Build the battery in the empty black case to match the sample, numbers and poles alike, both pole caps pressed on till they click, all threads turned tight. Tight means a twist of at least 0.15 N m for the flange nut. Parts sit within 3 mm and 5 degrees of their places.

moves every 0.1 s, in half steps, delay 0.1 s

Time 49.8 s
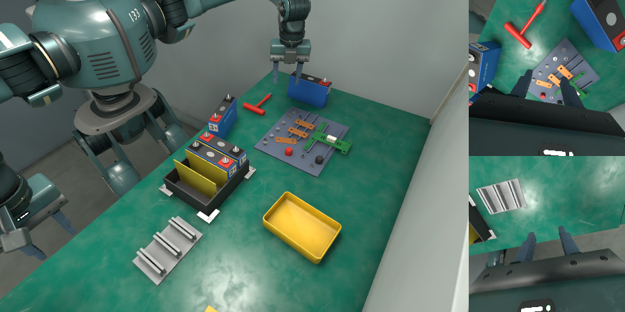C547 R417610305500600500441500419046e343568317 L538617439499600499600501496056e518566511

L548504548502424500500
L544504544502424498500
L542504543502426498500
L540506541500426500500
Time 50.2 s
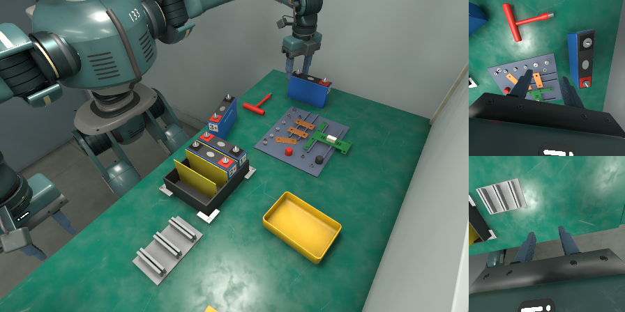C547 R417610305500600500441500419046e343568317 L549617450500600500585500552056e514568516

L544510544500440500500
L557514557502464500500
L555518556500486498500
L542524543
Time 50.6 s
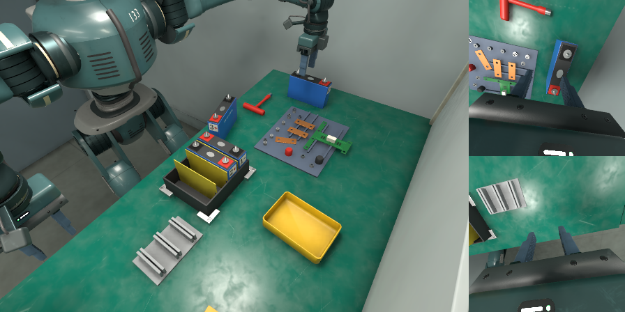C547 R417610305500600500441500419046e343568317 L559620461499600500560501580056e512569520

L524522526
L509510509
L502502500502500500500
hold
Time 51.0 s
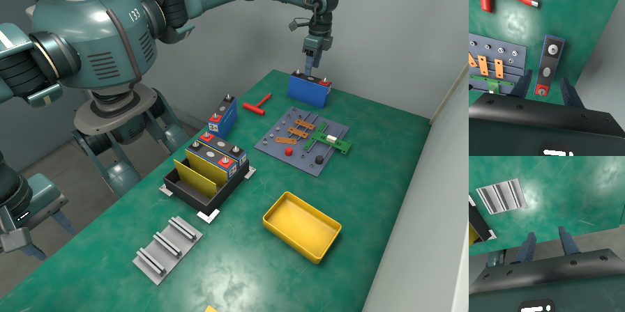C547 R417610305500600500441500419046e343568317 L564623466500600499560500580056e512570521

hold
hold
L500518500
L502538498500502500500
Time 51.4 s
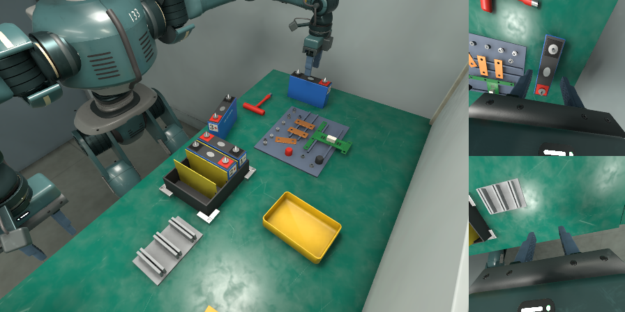C547 R417610305500600500441500419046e343568317 L564624465500600500559500580056e512570520

L502540498
L502532500e500498496
L500520500
L500508500
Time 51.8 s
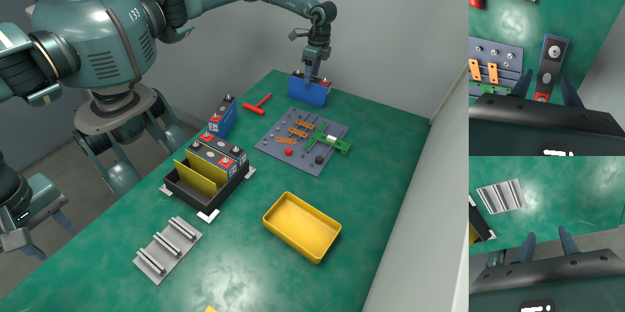C547 R417609305500600500441500419046e343567317 L564632465500600500560500580056e512571520

hold
hold
L500500500500500500460
L500500500500500500460
L500500500500500500460
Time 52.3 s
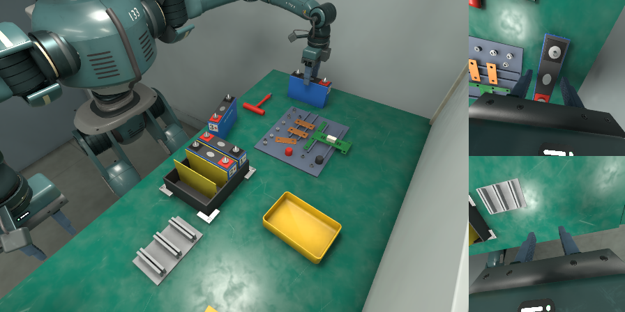C547 R417610305500600500441500419046e343567317 L564632465500600500560500580053e512571520

L500500500500500500460
L500500500500500500490
L500500500500500500490
L500500500500500500490
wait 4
L500474500
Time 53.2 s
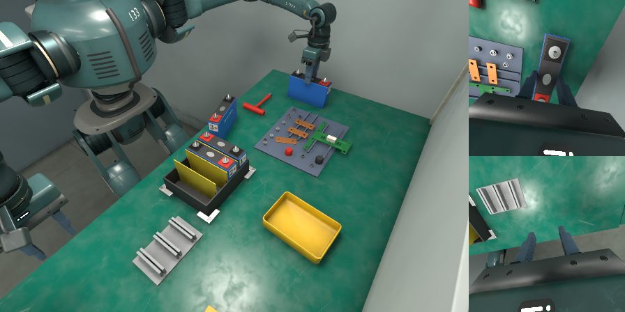C547 R417610305500600500441500419046e343567317 L564632465500600500560500580039e512571520

L500448498
L497420490
L486404481
L462414457
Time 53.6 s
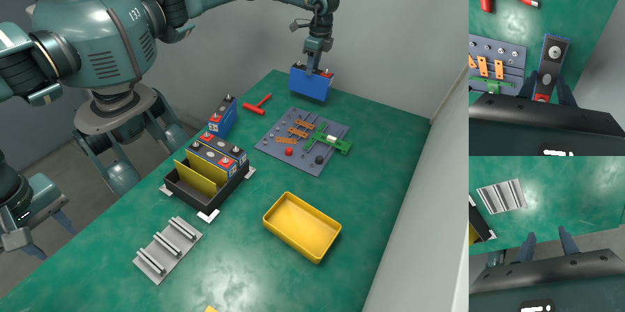C547 R417610305500600500441500419046e343567317 L564624465500600501560500580039e512570520

L438434431
L423454414e514482475
L416468409e517480468
L414476409e521480460
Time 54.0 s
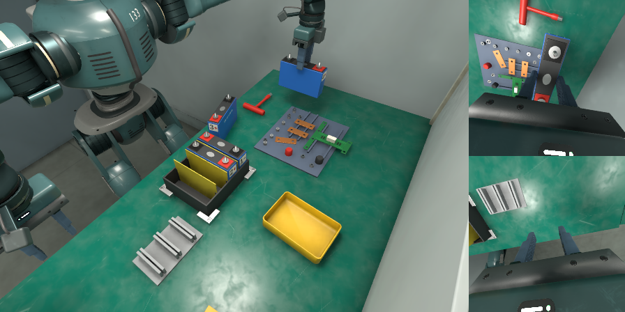C547 R417610305500600500441500419046e343567317 L550610449500600500560499580039e514566516

L414478409e524478450
L414478407e525474440
L414478409e524472430
L416478409e522470422
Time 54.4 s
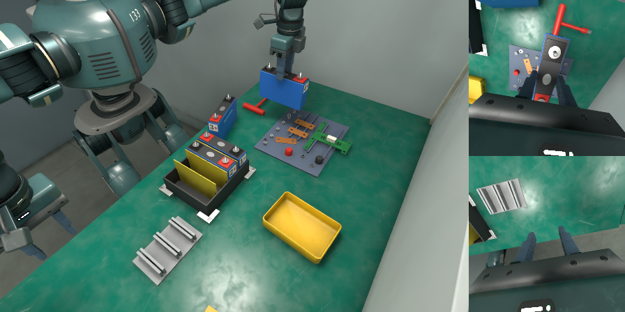C547 R417610305500600500441500419046e343568317 L531606429500600500560499580039e520562505

L416478409e519472414
L416478409e512468407
L416478411e506470403
L416476411e497468398
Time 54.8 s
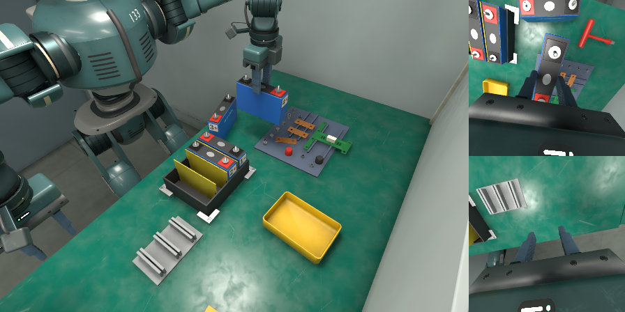C547 R417610305500600500441500419046e343568317 L513603409501600500560499580039e524555486

L416478411e489470395
L416480411e481474393
L418480411e473478394
L418478411e463478395
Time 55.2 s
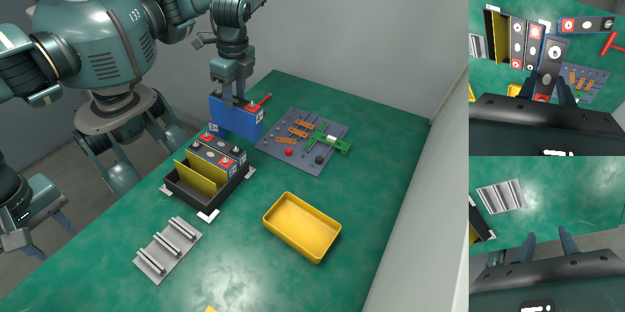C547 R417610305500600500441500419046e343568317 L494600389501600500560499580039e522549462

L418478411e453478398
L418478411e443482400
L418484411e438488405
L427504420498500500500e441500417
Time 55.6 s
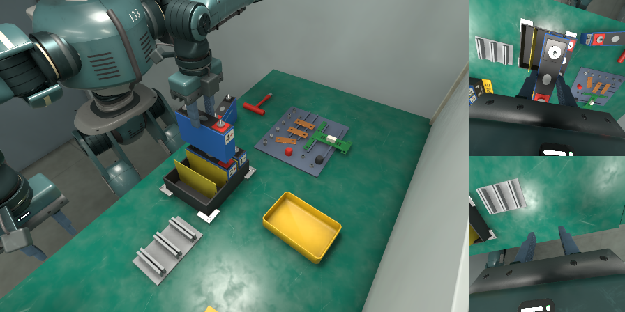C547 R417610305500600500441500419046e343568317 L476597369500600501560499580039e512546439

L440526435e450514432
L465538461e470520458
L487536485e491516483
L502518498e500508496
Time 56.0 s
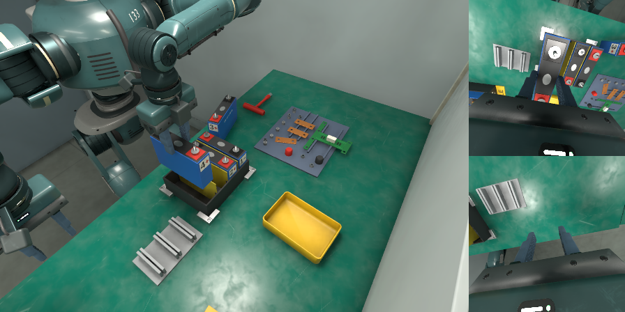C547 R417610304500600500441500419046e343568317 L464604357500600500560500580039e502548423

Le502504500
hold
hold
L500510502
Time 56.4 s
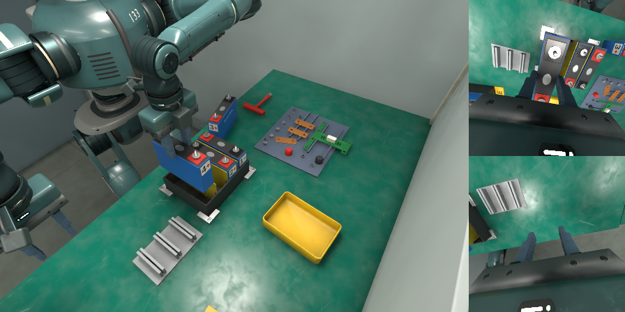C547 R417610305500600500441500419046e343568317 L465606357500600500560500580039e502550423

L500526502
L500538502502500500500
L500538500
L498528500
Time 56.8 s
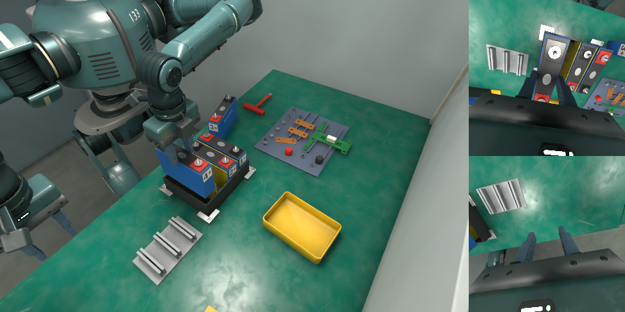C547 R417610305500600500441500419046e343568317 L465612357500600500560500580039e502553422

L498522502
L498524500
L500534502
L500540502
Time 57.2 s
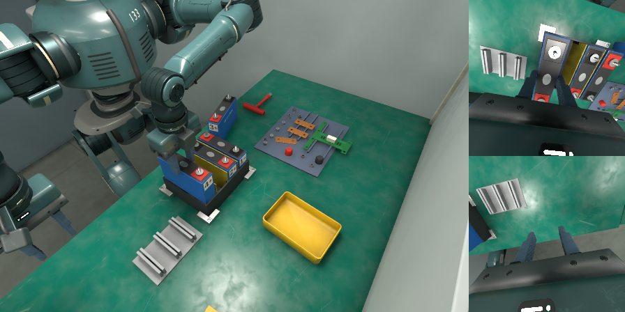C547 R417610305500600500441500419046e343568317 L465621357500600500560500580039e503557421

L500540502
L500528502e498510494
L500514500e500504500
L498502500e498500498
